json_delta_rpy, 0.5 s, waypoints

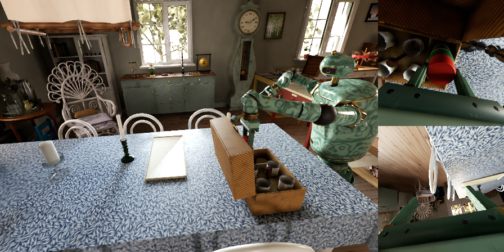R 534 -180 228, 74 20 -64, -27 96 0, 109. L 598 480 217, -2 -1 -100, 42 -91 0, 58. Base. Camera 613 1296 683, 30 -84 -44, -95 -32 -3

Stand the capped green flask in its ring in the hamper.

{"right": {"position": {"x": -0.4, "y": -0.5, "z": 0.2}}, "left": {"position": {"x": 0.1, "y": -0.5, "z": -10.5}, "grip": 0.45}, "base": {"forward": 0.0, "left": 0.1, "turn_left": 0.0}}
